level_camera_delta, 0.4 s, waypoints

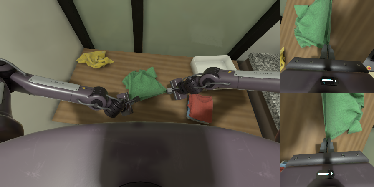R 176 625 315, -30 90 30, -27 -39 88, 3. L -50 624 246, 29 84 45, 27 38 -88, 2. Base. Head 0 64. Camera 721, 0 90 43, 100 0 0

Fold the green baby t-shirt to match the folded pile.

R511525469503501498499 L511524469502499503498 B500500500
